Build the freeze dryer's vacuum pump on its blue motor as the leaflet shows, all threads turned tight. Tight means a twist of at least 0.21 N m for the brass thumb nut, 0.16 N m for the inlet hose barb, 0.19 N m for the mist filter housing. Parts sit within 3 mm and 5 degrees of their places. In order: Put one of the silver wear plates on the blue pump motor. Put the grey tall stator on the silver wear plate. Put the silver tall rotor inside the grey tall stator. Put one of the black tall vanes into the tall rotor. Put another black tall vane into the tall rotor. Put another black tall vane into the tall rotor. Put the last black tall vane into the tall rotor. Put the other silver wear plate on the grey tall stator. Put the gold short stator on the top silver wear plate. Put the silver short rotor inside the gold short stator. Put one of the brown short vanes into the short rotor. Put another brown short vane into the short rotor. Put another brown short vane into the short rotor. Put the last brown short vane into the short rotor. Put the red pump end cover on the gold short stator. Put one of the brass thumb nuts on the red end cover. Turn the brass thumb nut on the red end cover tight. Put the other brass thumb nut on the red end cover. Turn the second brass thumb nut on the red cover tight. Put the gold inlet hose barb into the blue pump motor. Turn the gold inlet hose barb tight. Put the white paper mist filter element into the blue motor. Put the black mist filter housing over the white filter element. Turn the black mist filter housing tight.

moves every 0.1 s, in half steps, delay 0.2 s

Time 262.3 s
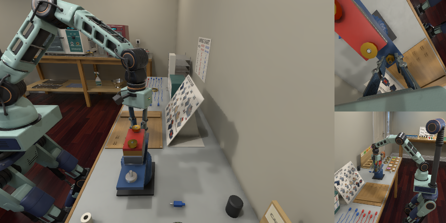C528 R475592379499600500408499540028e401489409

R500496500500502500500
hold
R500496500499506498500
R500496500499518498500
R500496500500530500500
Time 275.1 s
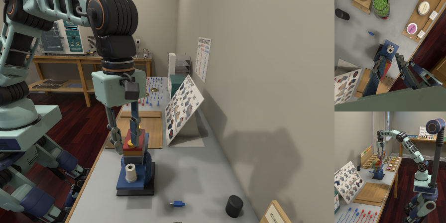C528 R477565331500600500430500428038e404491379

R454500602500450500500
R454502602501450502500
R455504598501450502500
R461502579501460502500
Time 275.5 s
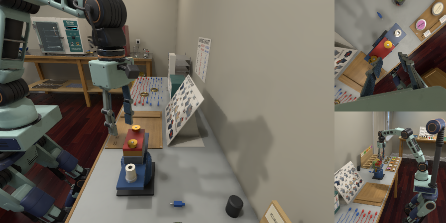C528 R467563351501600500458500409055e391480387

R471502563501470502500
R483502541501480502500
R489502526502488501500
R493500511502494501500
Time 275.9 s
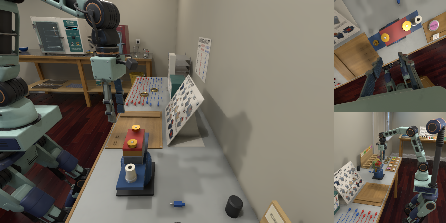C528 R459564368500600499486499401055e378473392

R499500502
R502500499500500500500
hold
hold
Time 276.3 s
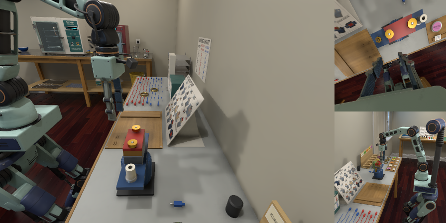C528 R458564370500600500490500401055e376473392

B502497500
B504492500
B507486500
B510482500
B513477500
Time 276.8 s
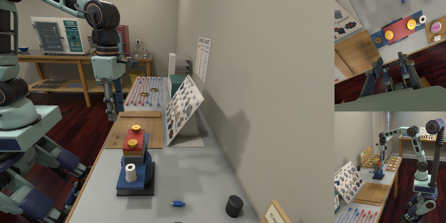C528 R459564368500600500490500401055e377473391

B515473500
B517469500
B518466501
B519465501
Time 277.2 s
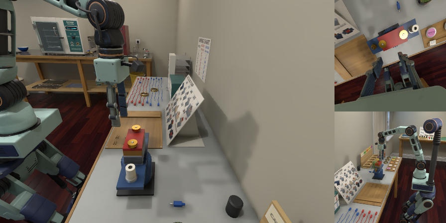C528 R465564359500600500490500401055e383473382

B520464500
B520464500
B519465500
B518467500
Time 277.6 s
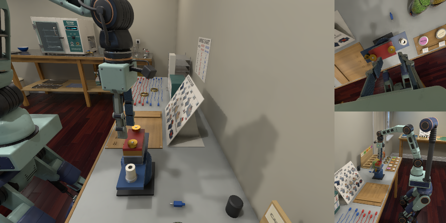C528 R474564344500600500490500401055e392473367

B517470500
B515474500
B512477500
B509481500
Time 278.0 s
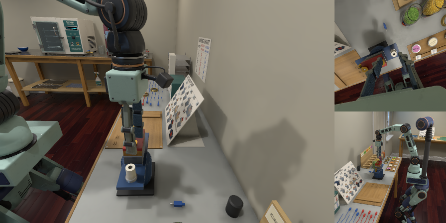C528 R483564330500600500490500401055e401473353

B507487500
B505493500
hold
hold
